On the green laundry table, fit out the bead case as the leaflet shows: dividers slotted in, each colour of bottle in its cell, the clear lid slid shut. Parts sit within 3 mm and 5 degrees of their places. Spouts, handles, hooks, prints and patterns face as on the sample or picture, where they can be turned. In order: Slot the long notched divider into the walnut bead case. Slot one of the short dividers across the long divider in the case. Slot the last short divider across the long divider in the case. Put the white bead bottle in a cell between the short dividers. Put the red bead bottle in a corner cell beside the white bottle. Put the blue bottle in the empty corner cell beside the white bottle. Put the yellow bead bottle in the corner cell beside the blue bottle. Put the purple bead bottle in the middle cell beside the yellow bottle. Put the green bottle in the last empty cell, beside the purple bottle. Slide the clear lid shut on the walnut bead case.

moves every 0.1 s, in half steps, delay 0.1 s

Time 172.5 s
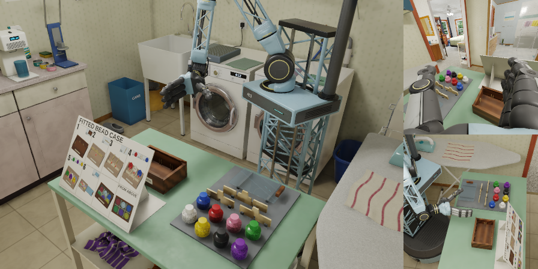C531 R487626545485506401402513516152t500408676i530590678m500590678r470590678e524508623

hold
R499498496502500499500
R498494487506502498500
R493486470512504496500
R489478454520506493500
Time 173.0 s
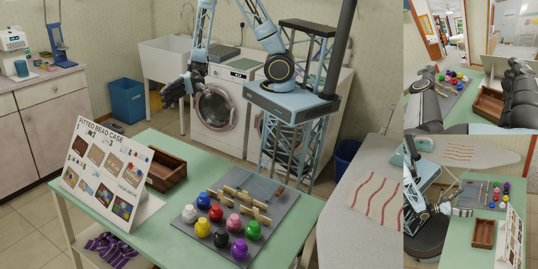C531 R486625542484511402402514517152t500408676i530590678m500590678r470590678e528505620

R484472440525508490500
R482466431531512488500
R481464430533512488500
R482462427533512488500
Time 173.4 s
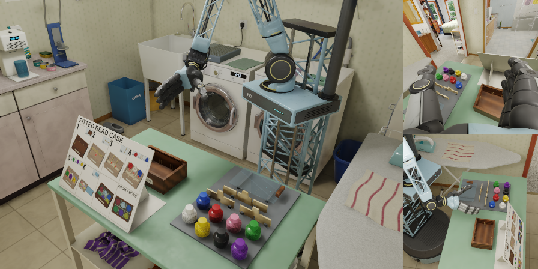C531 R482619528480531407405518526152t500408676i530590678m500590678r470590678e549495609

R478466429533512488500
R478466429533512488500
R482466434532512489500
R484468440530512491500
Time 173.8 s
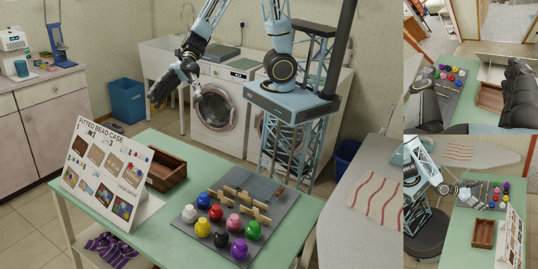C531 R478613514478554419409520538152t500408676i530590678m500590678r470590678e565490603

R484472447527510490500
R485476452524508492500
R486478456520508493500
R487478458518508494500
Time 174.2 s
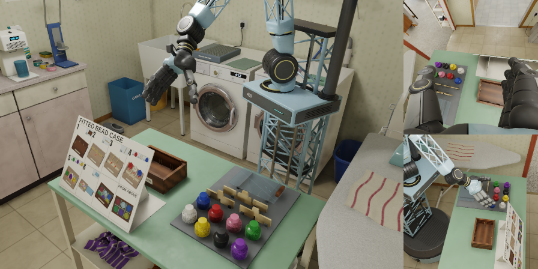C531 R475608504477569431413518546152t500408676i530590678m500590678r470590678e569489600

R490480458517506493500
R490482458519506492500
R488482459519506492500
R488480459518506494500
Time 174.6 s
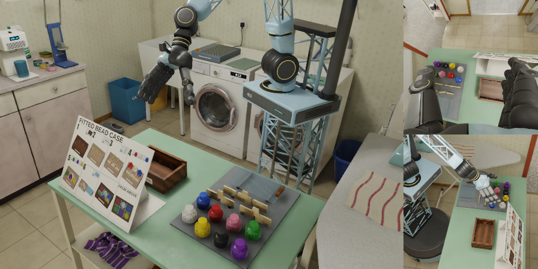C531 R472604495479578441416517552152t500408676i530590678m500590678r470590678e567490596

R488480457520508493500
R487478451521508492500e480510452
R485476445525508490500
R482472434529510489500
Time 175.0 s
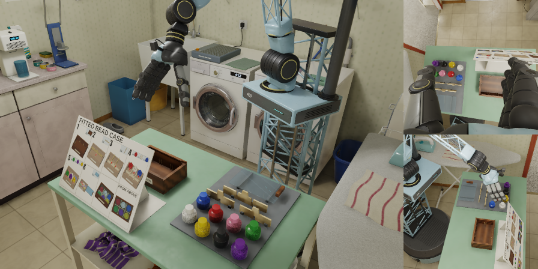C531 R470600486482587455420513558152t500408676i530590678m500590678r470590678e562492587

R476470426533512488500
R477470423533512488500
R478470425531510488500
R480472431529510489500
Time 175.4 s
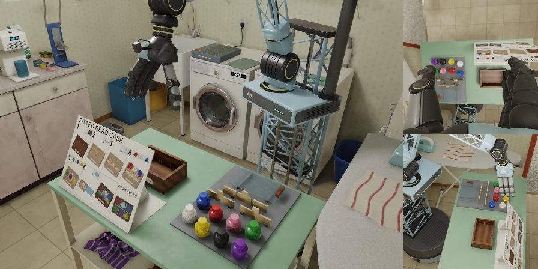C531 R465594471487597478426506567152t500408676i530590678m500590678r470590678e552500569

R483476443525508490500
R488484457517506493500
R492490476509502496500
R497496492
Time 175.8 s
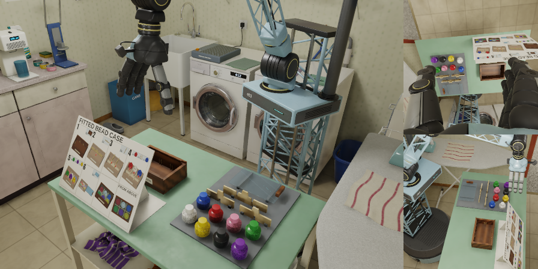C531 R462590462492599492429500571152t500408676i530590678m500590678r470590678e544509555

hold
R500500500
hold
R500500500
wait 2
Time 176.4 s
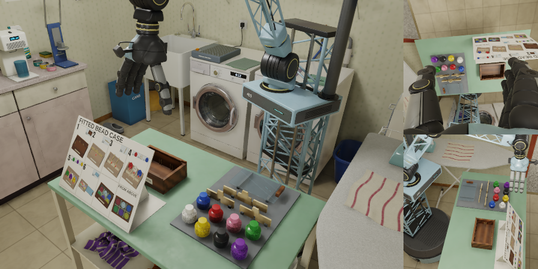C531 R462590462492599492429500570152t500408676i530590678m500590678r470590678e543509555

hold
Ri500501500r500501500
Ri500508497r500508497
Ri500517491r500517491
Ri500528483r500528483
hold
Ri500517487r500517487
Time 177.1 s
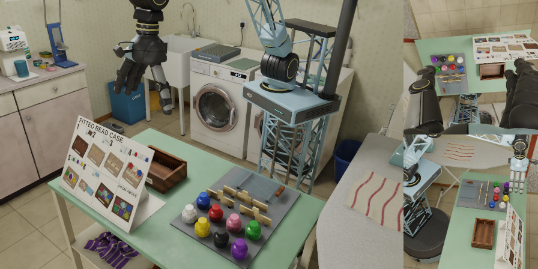C531 R462590462492599492429500570152t500407676i530612667m500590678r470612667e543509555

Ri500509493r500509493
hold
hold
R500502500
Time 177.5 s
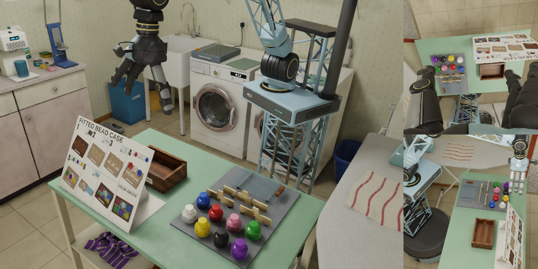C531 R462590462492599492429500570152t500407676i530625657m500590678r470625657e543509555

R500510500e500512500
R500526500e500528500
R500542500e500542500
R500552500e500546500
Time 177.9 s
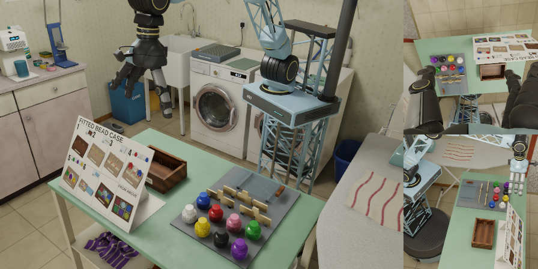C531 R462595462492599492429500570152t500407676i530625657m500590678r470625657e543514555

R501554502e500546500
R501548502e500544500
R500544500e500544500
R500544500e500544500
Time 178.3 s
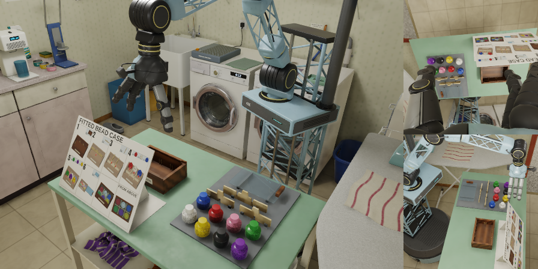C531 R462606462492599492429500570152t500407676i530625657m500590678r470625657e543523555

R500542500e500544500
R500538500e500544500
R498528501e500544500
R498516501e500528500
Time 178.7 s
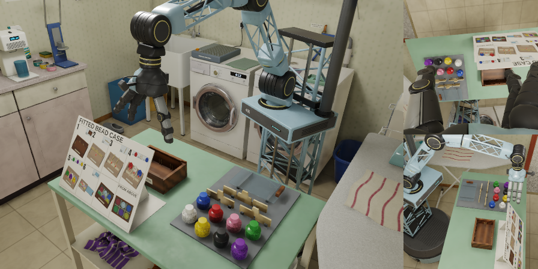C531 R462614462492599492429500570152t500407676i530625657m500590678r470625657e543533555

Re500508500
hold
hold
hold
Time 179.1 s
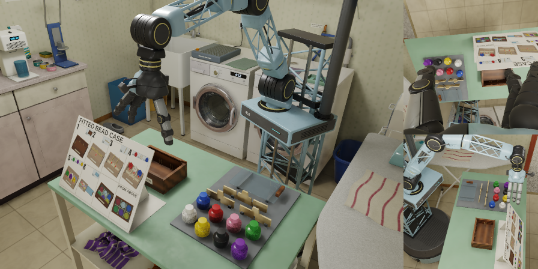C531 R462614462492599492429500570152t500407676i530625657m500590678r470625657e543534555

R508502504500496500500t500501500m500499500
R517504507500490500500t500504500m500496500
R531508515501482502500t500508500m500492500
R541512520501474502500t500510500m500490500
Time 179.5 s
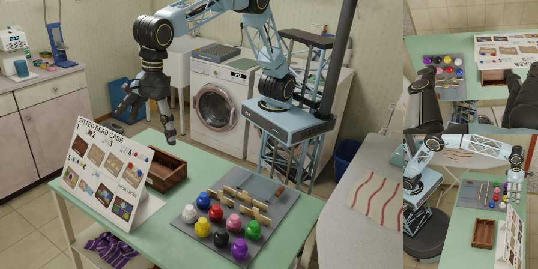C531 R465615463492599492424500565151t500412676i530625657m500586679r470625657e545532557

R551514523501468502500t500511500m500490500
R554514527501464502500t500509499m500490499
R556516526501462502500t500507499m500490499
R556514526501462502500t500506499m500489499
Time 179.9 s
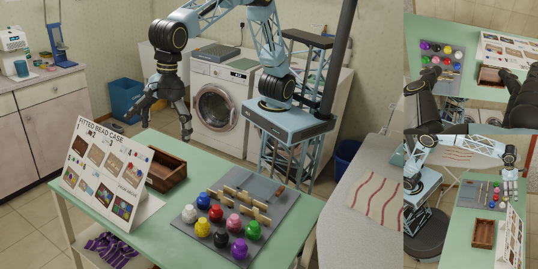C531 R476618468493599490410498544125t500423676i530625657m500572678r470625657e552526564

R555516525501462502500t500506500m500489500
R552516524501462502500t500507500m500489500
R550514525501462502500t500508500m500489500
R552514524501462502500t500509500m500489500
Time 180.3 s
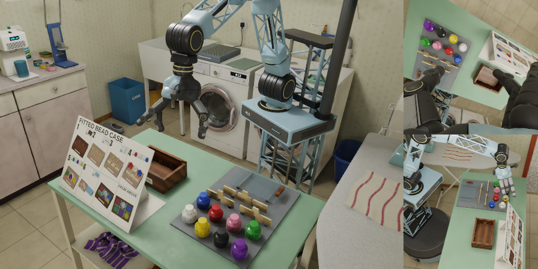C531 R487622473494599489402496518105t500430676i530625657m500559678r470625657e557522571

R552514524501462502500t500509500m500489500
R552514524503462500500t500509500m500488501
R549514524503462500500t500509500m500488500
R551514523501462502500t500509500m500488500
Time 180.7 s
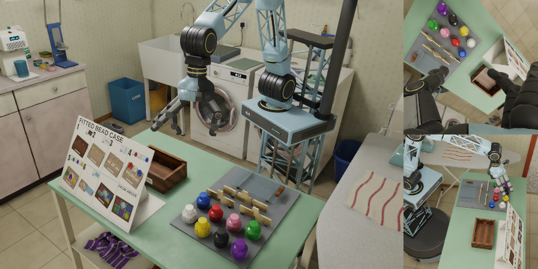C531 R498625478496599489401495489082t500440676i530625657m500545678r470625657e563518577

R552516524501462502500t500509500m500488500
R552514524501462502500t500509500m500488500
R552516524501462502500t500510500m500488500
R552514524501462502500t500511500m500488500
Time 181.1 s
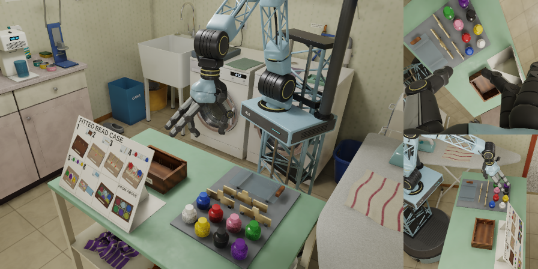C531 R509628483498599488408493462058t500450676i530625657m500531678r470625657e568516582

R555514525501462502500t500512500m500489500
R553514526503464500500t500512500m500495500
R555516525503464500500t500512500m500496500
R555516525501462502500t500512500
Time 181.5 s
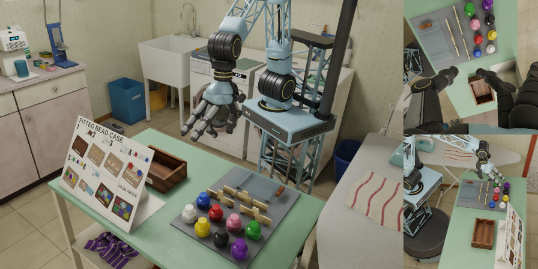C531 R521631487500599489421493439036t500463676i530625657m500522678r470625657e574514587

R552516524501464502500t500513500
R548512522501470502500t500505500
R533510515503478500500t500507498i500498502m500487496r500498501
R521506509502486499500t500502500i500500499m500499500r500500499
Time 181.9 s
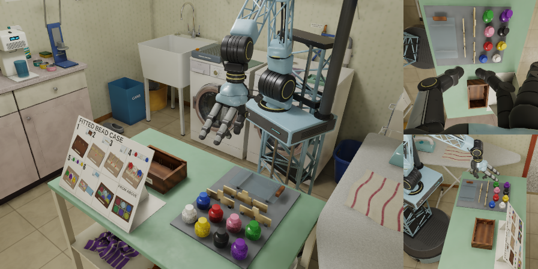C531 R531634492500599490437492423022t500473676i530624657m500518678r470624658e579513591

R511504505500494500500t500505500r500501499
Rt500508498i500499501m500493497r500499501
Rt500501500i500503497m500503501r500501500
Rt500501500m500501500
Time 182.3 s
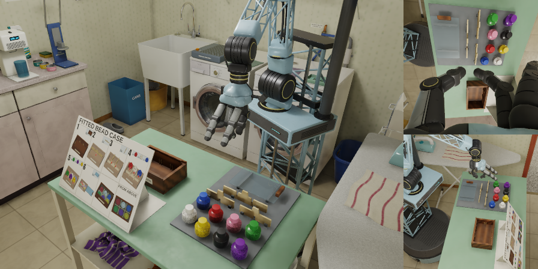C531 R532634492501599490439492421011t500479675i530621660m500513676r470624658e580513591

Rt500499501i500504496m500507502
Ri500505496
Ri500503497
Ri500503497
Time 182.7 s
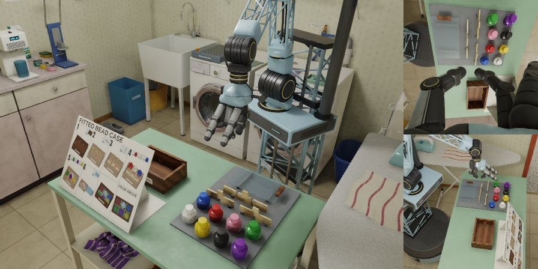C531 R532634492501599490439492421019t500478676i530624658m500519678r470625657e580513591

hold
hold
R502510499t500501500m500498500
R505524496t500506498i500496503m500492497r500498502
R513550493t500502499i500500501m500498499r500499500
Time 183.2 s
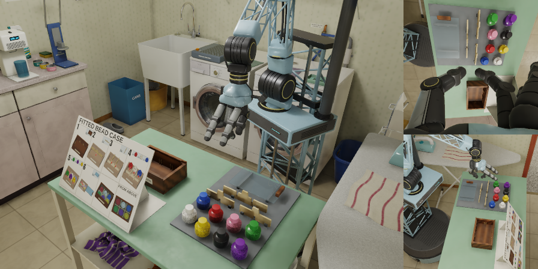C531 R532636492501599490439492421018t500478676i530625657m500519678r470625657e579513590

R517570490498500501500t500500501i500501499m500502501
R522590486t500498501m500504502r500501499
R524600482r500505496
R527606483497500502500r500505496
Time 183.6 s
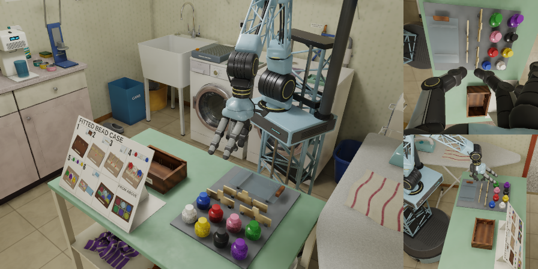C531 R536651490500599489439492421016t500479676i530624657m500518678r470621661e572515582

R525606484
R523596488
R517584490497500500500
R511558492
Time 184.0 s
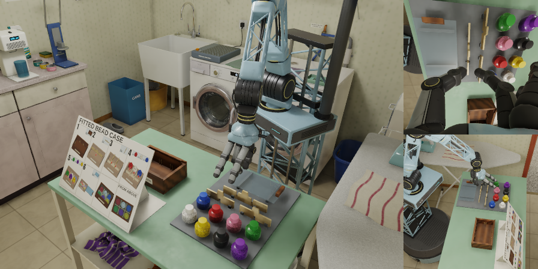C531 R541673486499599488439491421017t500479676i530624657m500519678r470624658e564520570

R506536498
R502516499498500501500
hold
hold
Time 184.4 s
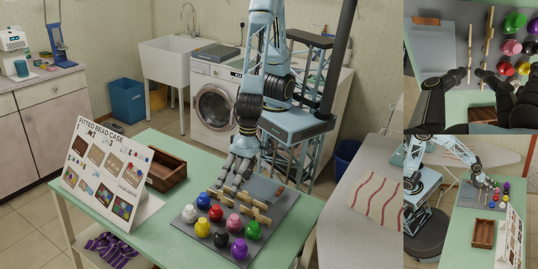C531 R542680485499599487439490421017t500479676i530624657m500519678r470623658e562522566

hold
hold
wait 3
R502512499
R502526496
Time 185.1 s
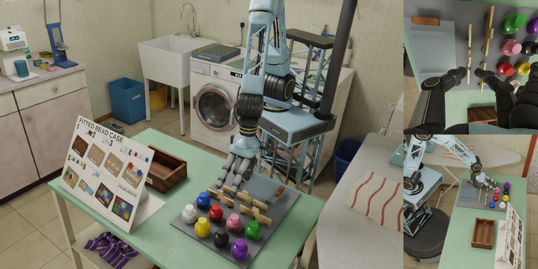C531 R542680485499599487439489421017t500479676i530624657m500519678r470623658e562522566

R505544494
R509552491
R510548493
R508534494498500501500
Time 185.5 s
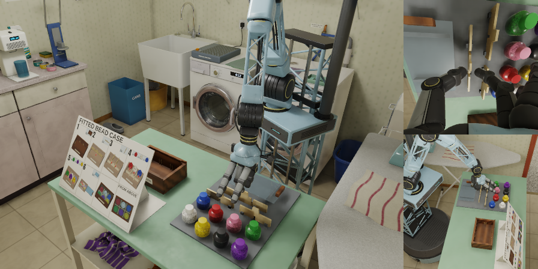C531 R544690484499599488439490421017t500479676i530624657m500519678r470623658e559526558

R505516496
hold
hold
hold
Rt500503500m500497500
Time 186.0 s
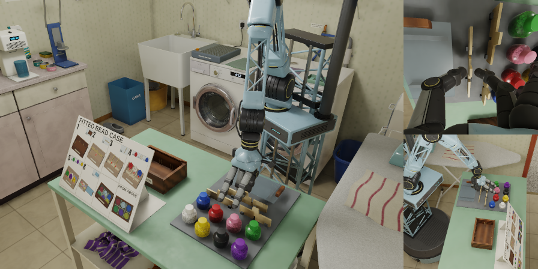C531 R544692483499599487439489421017t500479676i530624657m500519678r470623658e559527556

Rt500505500m500495500
hold
Rt500505500m500495500
Rt500505500m500495500
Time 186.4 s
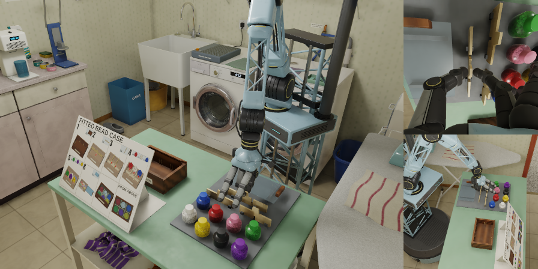C531 R544692483499599487439489421007t500483676i530624657m500514678r470623658e559527556

Rt500505500m500495500
Rt500502500m500498500
Rt500502499i500499501m500495498r500501499
Rt500504498i500495504m500491496r500498502
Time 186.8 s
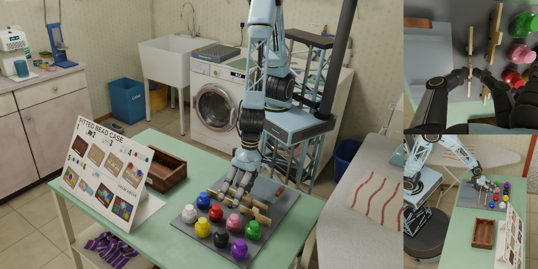C531 R544692483499599487439489421003t500486676i530624657m500512679r470623658e559527556

Rt500507496i500493506m500488494r500493506
Rt500507497i500492506r500490508
Rt500508497i500492506m500488495r500490508
Ri500492506r500492506
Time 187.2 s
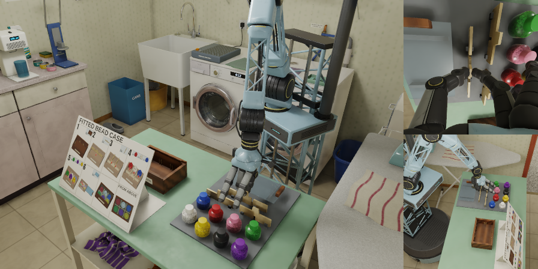C531 R544692483499599487439489421001t500486675i530616664m500511678r470614666e559527556

Ri500492505r500495504
Ri500492505
R501494502i500492505r500498501
R501482502t500507497i500492505
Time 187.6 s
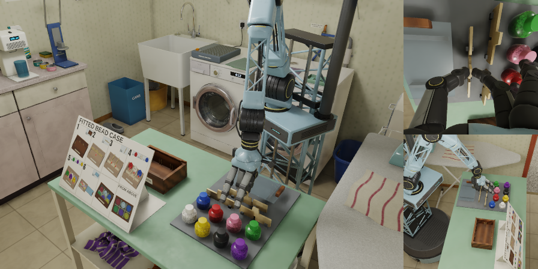C531 R544692483499599487439489421001t500487675i530607670m500511678r470609670e559527556

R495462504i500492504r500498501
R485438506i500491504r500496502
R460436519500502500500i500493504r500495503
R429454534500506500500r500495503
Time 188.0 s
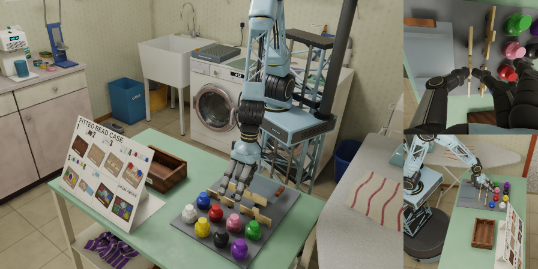C531 R541681485498599487439489422001t500487675i530597675m500511678r470605672e561522565

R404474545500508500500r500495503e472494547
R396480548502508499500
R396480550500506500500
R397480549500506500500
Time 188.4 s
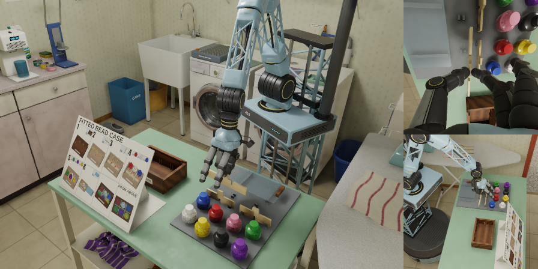C531 R520676495498599487435489425000t500488675i530595677m500507676r470600674e556521575

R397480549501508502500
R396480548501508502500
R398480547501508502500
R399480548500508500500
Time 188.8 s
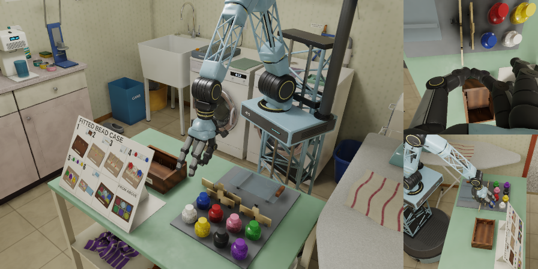C531 R499672505497599487431489428000t500488675i530595677m500507676r470600675e551521581

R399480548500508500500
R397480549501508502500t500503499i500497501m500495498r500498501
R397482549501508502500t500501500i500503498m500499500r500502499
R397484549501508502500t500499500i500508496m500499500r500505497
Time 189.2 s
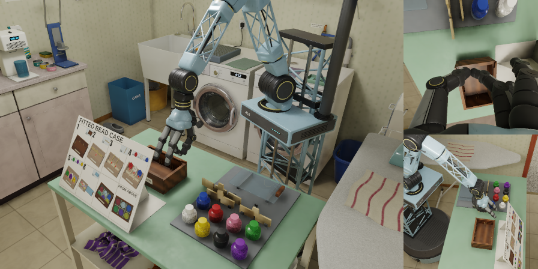C531 R478668516497599487427489433000t500488675i530594677m500508677r470600675e544523585

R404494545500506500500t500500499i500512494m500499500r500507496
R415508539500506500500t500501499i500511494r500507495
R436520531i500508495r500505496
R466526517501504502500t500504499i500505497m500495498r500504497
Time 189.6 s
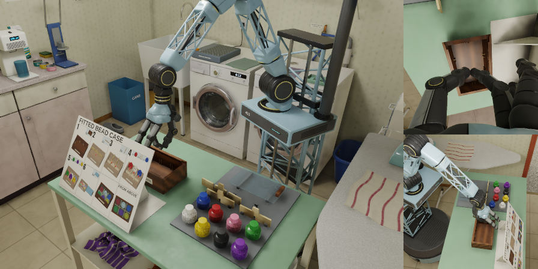C531 R460669525497599487424489435000t500487675i530606670m500508677r470607670e535527587

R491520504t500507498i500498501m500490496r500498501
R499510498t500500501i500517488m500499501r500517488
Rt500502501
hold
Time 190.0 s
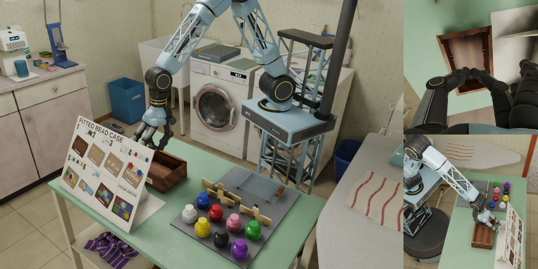C531 R459672525496599488424489436000t500487676i530619662m500508678r470620661e533528586

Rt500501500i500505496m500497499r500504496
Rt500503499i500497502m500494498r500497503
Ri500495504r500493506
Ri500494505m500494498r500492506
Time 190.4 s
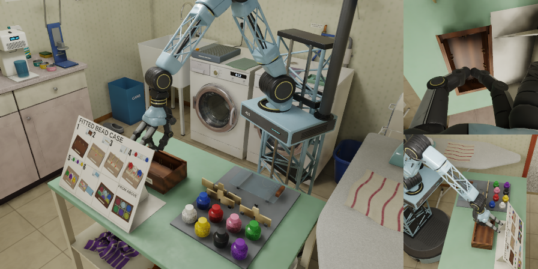C531 R459672525496599488424489436000t500488676i530619662m500507678r470622660e534528586

Rr500496503
R508498497t500501499i500503498m500498498r500503497
R517498493t500493500i500507494m500508500r500505496
R536496481500498497500t500486500i500509493m500517500r500513489
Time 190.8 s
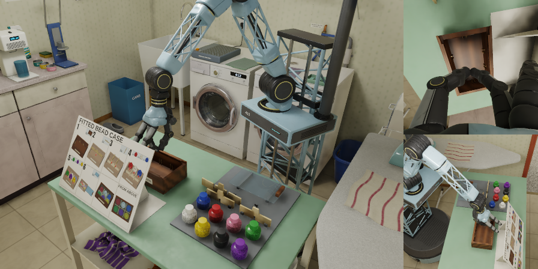C531 R460671525496599488424489436000t500487676i530617663m500509678r470614666e534527586

R556494472500496497500t500485500i500507494m500517500r500512490
R575492463502496496500i500504496
R589490456501496494500
R594490452501494494500t500498500i500502498r500501499
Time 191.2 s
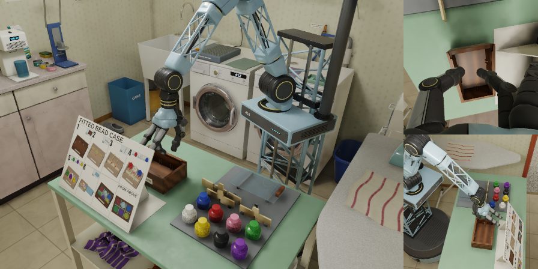C531 R475670517499599488425492434029t500473676i530622660m500525678r470625657e541525584

R592492453501494494500i500505496
R595490454501496494500i500505496
R595490454501496494500i500502498
R595490454501494494500
